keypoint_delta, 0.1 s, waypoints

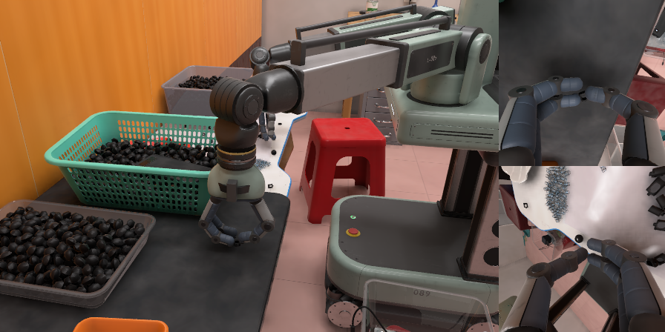R 64 490 1212, 13 78 -62, -16 63 76, 0, tips 0 -1 141, 12 15 146, -12 15 146. L -22 437 598, -2 100 -1, 99 1 -16, 3, tips 0 12 129, 12 -7 130, -12 -9 130. Camera 540, 0 44 90, 100 0 0

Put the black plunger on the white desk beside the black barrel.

R499501500t500500500i500500500m500500500 L500494500495500500504500498t500499500i500501500m500501499
